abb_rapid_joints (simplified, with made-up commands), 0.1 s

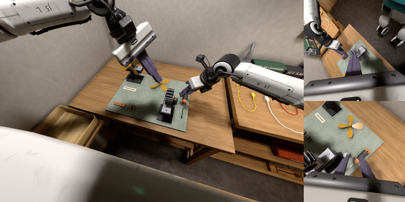R joints 79 30 -88 88 -104 62 22, 569 -60 106, 27 30 -91, 61 -79 -8, 43. L joints 102 49 -90 109 -67 66 -70, 446 78 284, 7 -53 -84, -78 50 -38, 0. Torso joints 395. Base. Head 15 53. Camera 141 19 555, 58 16 -80, 26 -97 0
T_ROB_R: MoveAbsJ [79.2,30.2,-88.3,87.8,-103.7,62.4,22.5], v10, fine, tool0;
T_ROB_R: g_MoveTo 43.5;
T_ROB_L: MoveAbsJ [102.2,49.4,-89.8,108.9,-66.6,66.5,-69.6], v10, fine, tool0;
T_ROB_L: g_MoveTo 0.0;
Set_torso [394.8];
Set_base [0.0,0.0,0.0];
Set_head [15.1,53.1];

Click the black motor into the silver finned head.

T_ROB_R: MoveAbsJ [78.7,31.1,-86.8,86.5,-98.8,61.3,9.6], v60, fine, tool0;
T_ROB_L: MoveAbsJ [100.8,50.9,-91.5,110.4,-69.2,63.0,-61.3], v150, fine, tool0;
Set_base [-0.1,0.0,0.0];
